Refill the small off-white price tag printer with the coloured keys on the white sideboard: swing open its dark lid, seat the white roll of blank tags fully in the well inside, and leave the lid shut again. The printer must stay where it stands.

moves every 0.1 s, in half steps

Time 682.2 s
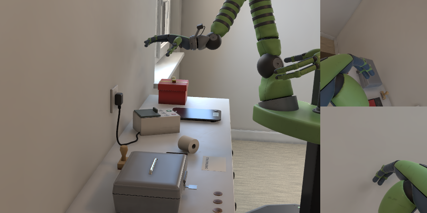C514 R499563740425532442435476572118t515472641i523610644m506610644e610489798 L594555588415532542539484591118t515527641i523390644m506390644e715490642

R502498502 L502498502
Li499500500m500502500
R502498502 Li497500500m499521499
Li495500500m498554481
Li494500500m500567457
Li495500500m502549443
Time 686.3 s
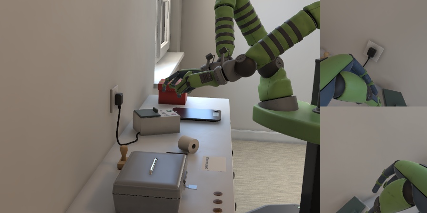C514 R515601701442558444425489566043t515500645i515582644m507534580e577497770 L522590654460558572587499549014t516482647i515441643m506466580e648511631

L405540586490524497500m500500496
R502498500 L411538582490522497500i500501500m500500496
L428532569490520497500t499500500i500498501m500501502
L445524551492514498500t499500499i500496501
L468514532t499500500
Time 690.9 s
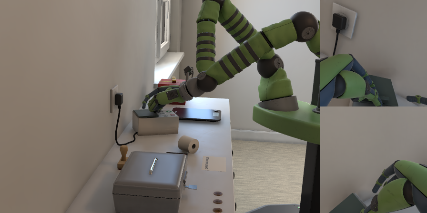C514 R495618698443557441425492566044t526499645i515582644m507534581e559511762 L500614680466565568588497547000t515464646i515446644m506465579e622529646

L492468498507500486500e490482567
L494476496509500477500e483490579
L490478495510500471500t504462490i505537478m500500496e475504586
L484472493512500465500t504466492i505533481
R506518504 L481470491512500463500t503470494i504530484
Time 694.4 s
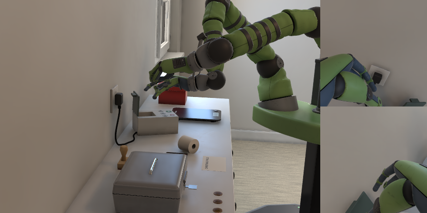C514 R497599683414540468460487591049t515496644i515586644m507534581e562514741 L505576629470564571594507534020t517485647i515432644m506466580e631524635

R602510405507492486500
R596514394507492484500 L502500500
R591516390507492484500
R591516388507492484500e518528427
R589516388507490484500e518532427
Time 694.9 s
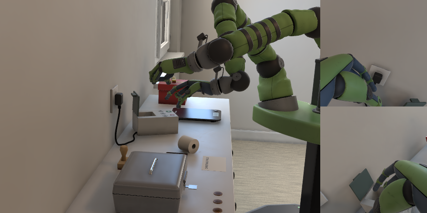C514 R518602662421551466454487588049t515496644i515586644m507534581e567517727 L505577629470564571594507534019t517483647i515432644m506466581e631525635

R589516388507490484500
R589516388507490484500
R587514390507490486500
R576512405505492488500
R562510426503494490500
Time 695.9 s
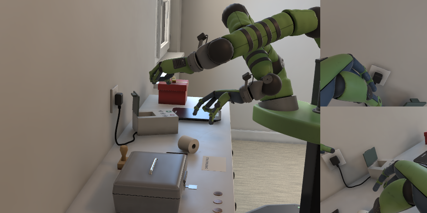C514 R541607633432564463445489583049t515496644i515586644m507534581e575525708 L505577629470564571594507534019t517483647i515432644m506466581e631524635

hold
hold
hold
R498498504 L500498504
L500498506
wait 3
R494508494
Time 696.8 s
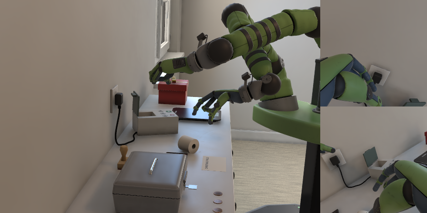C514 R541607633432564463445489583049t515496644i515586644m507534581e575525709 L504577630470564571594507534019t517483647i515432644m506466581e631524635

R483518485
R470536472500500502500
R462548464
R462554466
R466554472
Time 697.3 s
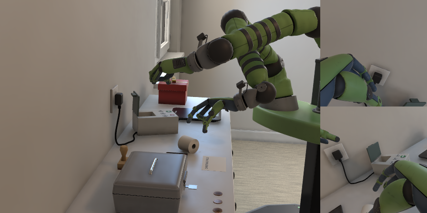C514 R535615628432563463445488583049t515496644i515586644m507534581e574532704 L504577630470564571594507534019t517483647i515432644m506466581e631524635

R475548482e487548477
R483544489
R488540493
R492534497
R494522498
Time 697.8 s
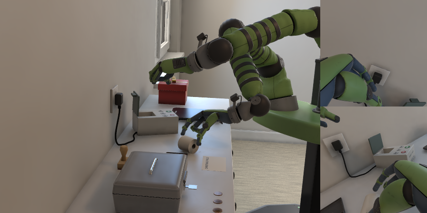C514 R531624625432563463445489583049t515496644i515586644m507534581e572540700 L505577630470564571594507534019t517483647i515432644m506466581e631524635

R498510500
hold
hold
Rt500503500i500497500
Rt500505501i500495500
Rt500505501i500495500
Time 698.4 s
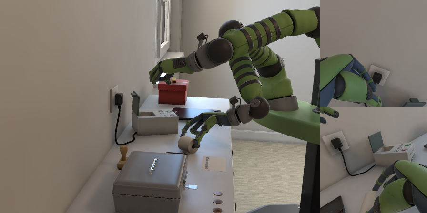C514 R530626625432563463445489583044t515500645i515582644m507534581e572541699 L505577630470564571594507534019t517483647i515432644m506466581e631524635

Rt499505501i500495500
Rt499505501i500495500
Ri500495500
Ri500497500
Rt500508502i501492499m500500497
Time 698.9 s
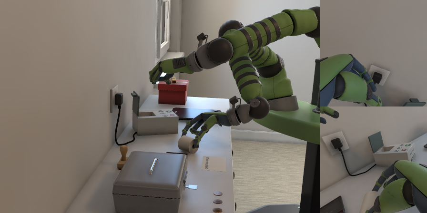C514 R530626625432563463445489583039t515502646i515579644m506534581e572541699 L505577630470564571594507534019t517483647i515432644m506466581e631524635

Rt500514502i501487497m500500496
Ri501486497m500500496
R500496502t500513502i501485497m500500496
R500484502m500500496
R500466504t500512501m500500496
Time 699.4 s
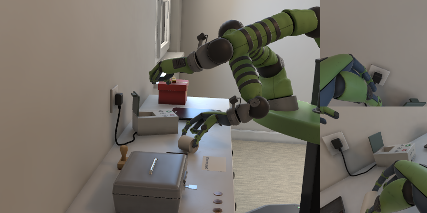C514 R530625625432563463445489583035t515507647i515578644m506535575e572541699 L504577630470564571594507534019t517483647i515432644m506466581e631524635

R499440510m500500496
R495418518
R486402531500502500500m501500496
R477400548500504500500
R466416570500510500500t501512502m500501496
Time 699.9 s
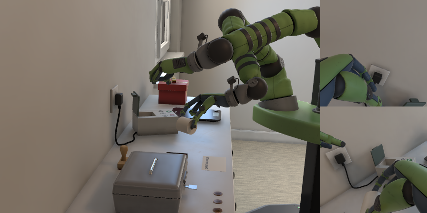C514 R528608630432563464446489583036t515506646i515578644m507535570e572530707 L505577630470564571594507534019t517483647i515432644m506466581e631524635

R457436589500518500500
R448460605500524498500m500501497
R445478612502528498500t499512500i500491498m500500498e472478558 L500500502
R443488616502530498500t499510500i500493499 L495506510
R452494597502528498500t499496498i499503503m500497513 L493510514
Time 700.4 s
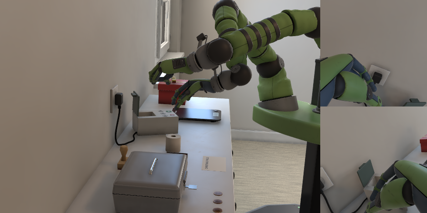C514 R516601652427564476461489591011t516522648i516558640m506537567e567521721 L504577630470564571594507534019t517483647i515432644m506466581e630525635

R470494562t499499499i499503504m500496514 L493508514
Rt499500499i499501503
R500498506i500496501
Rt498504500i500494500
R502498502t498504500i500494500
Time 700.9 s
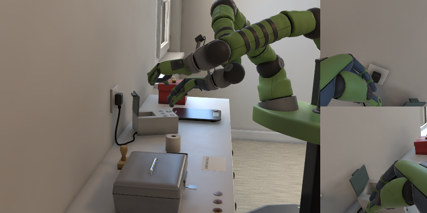C514 R514601658426565481466489593011t516520647i515558644m506534579e565520724 L503578631470564571594507534019t517483647i515432644m506466581e630525636

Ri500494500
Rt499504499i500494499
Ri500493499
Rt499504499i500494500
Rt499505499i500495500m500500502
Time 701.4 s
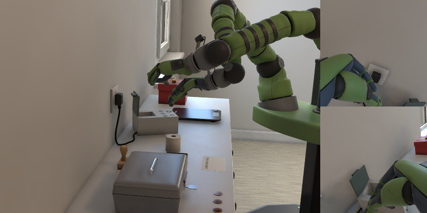C514 R514601658426565481466489593001t517526647i515549644m506534580e566520724 L503578631470564571594507534019t517483647i515432644m506466581e630525636

Rt499505499i500495500
Rt499505499
Ri500499501m500499502
Rt498492500i499514503m499500511
Rt498470501i500532504m499507533
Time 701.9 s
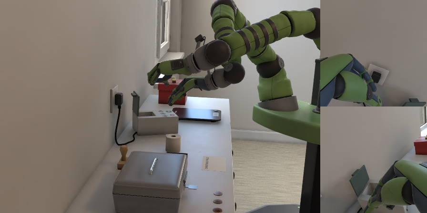C514 R514601658426565481466489593001t516527646i515554646m506534589e566520724 L503578631470564571594507534019t517483647i515432644m506466581e630525636

Rt498447495i502549501m498546556
Rt499454494i504543498m500573549
Rt501474495i504530495m501555525
Rt501494499i503515497m502525505
Rt500493498i505508498m501513499
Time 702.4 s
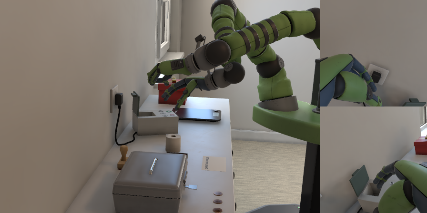C514 R514601658426565481466489593111t516478642i520608644m506601645e565520724 L503578631470564571594507534019t517483647i515432644m506466581e630525636

hold
Rt500495498
hold
hold
Rt500501501
R502500500498498500500t500509502i500496500m500496500
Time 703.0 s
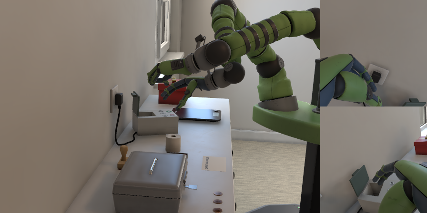C514 R514601658426565481466489593118t515473641i524610644m506610644e565520724 L503578631470564571594507534019t517483647i515432644m506466581e630525636

R504502498498494500500t500513505i500490500m500490500
R508508494494488502500t500514502i500487500m500488500
R511516487492478504500t500511500i500487500m500488500 L502498502
R513522483488470507500t500507498i500488500m500488500
R515528479486464507500t500506499i500494500m500495500
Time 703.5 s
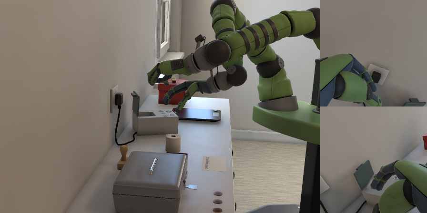C514 R515604655428562468454492589085t516492647i523591644m506592644e565519726 L503578631470564571594507534019t517483647i515432644m506466581e630525636

R517532479484460507500t500502497i500496500m500495500
R518534475482458507500t499498497
R518534475482458507500t500500497
R518534475482458507500t500503498
R516534475484458507500t500501500
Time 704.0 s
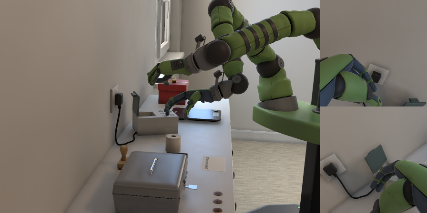C514 R519610648438553441431499572083t515491643i523589644m506589644e563519729 L503578631470564571594507534019t517483647i515432644m506466581e630525636

R516536473484456507500t500503501i499497500m500498499
R512538467484458507500t500501500i500499500m500500499
R506544462486462507500t500504501i500498500m500499500
R497546454488470505500t500501500i500502500m500501500
R491546450492478502500
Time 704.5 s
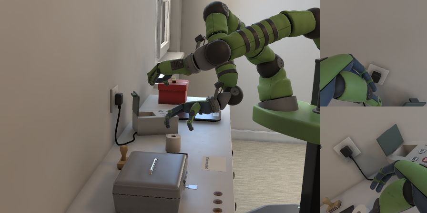C514 R521619639455544422414501551079t515494644i523588644m506588643e559524729 L503578631470564571594507534019t517483647i515432644m506466581e630525636

R483540453
R479536453
R479532457
R482530461e486544473
R486524469
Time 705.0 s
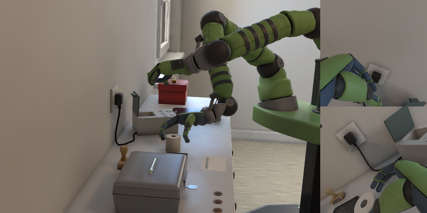C514 R517627629458543420412502548080t515494644i523589644m506589643e556533723 L503578631470564571594507534019t517483647i515432644m506466581e630525636

R491514481
hold
hold
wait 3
Rt500504501i500496500m500496501
Rt500505501i500495500m500495500
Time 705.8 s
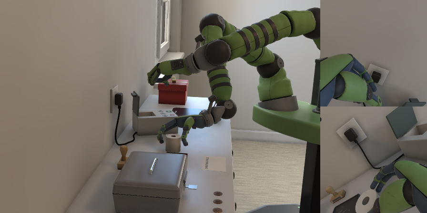C514 R516628628458543420412502548076t515495644i523587644m506587644e555536722 L503578631470564571594507534019t517483647i515432644m506466581e630525636

Ri500495500m500495500
Rt500505501i500495500m500495500
Rt500505501i500495500m500495500
Rt500505501i500495500m500495500
Rt500504500i500495500m500495500
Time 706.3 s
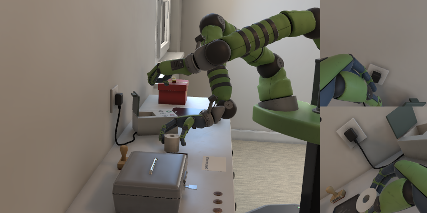C514 R516628628458543420412502548062t515502645i523579644m506579644e555536722 L503578631470564571594507534019t517483647i515432644m506466581e630525636

Rt500499500i500495500m501500500
Rt500503501i500498500m500499500
Rt500509502i500496499m500498499
Rt500516503i499493499m500495499
Ri499492498
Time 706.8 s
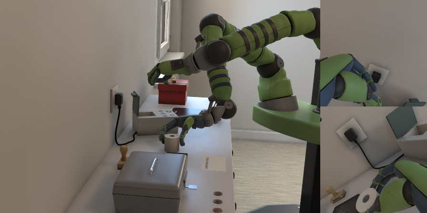C514 R516628628458543420412502548057t515507647i523578644m506579644e555536722 L503578631470564571594507534019t517483647i515432644m506466581e630525636

R500494502i499490498m500494499
R500486502502496500500i499489498m500493499
R502478502508494498500
R502474504516488493500
R502476506525482488500
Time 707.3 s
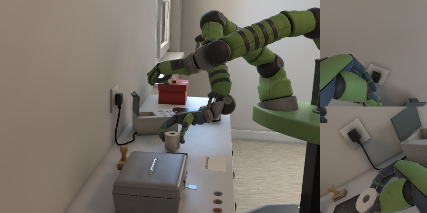C514 R516625628462548421410501544055t515507647i523577644m506578644e555533724 L503578631470564571594507534019t517483647i515432644m506466581e630525636

R500478508531478486500
R498478508535476486500
R500478508535474486500
R500478508537474486500
R502480508537474488500
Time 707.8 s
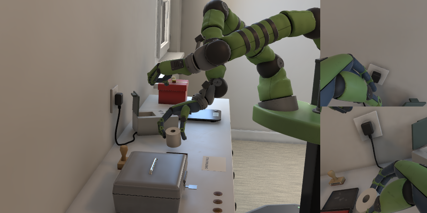C514 R517623630481569431404502528055t515507647i523577644m506578644e559522732 L503578631470564571594507534019t517483647i515432644m506466581e630525636

R502482506539474490500
R504486504540474492500
R504486504540474494500
R506488502540472494500
R506490504540472496500
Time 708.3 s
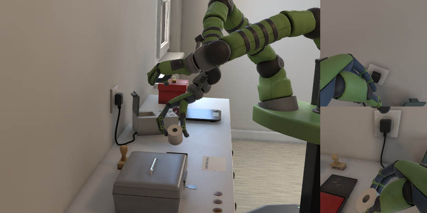C514 R518622632497587451401502510055t515507647i523577644m506578644e563517733 L503578631470564571594507534019t517483647i515432644m506466581e630525636

R506490502540472496500
R506492504540474498500
R508496502540474500500
R510500503540474502500
R512502503538474504500t501509500i499490498m500495498
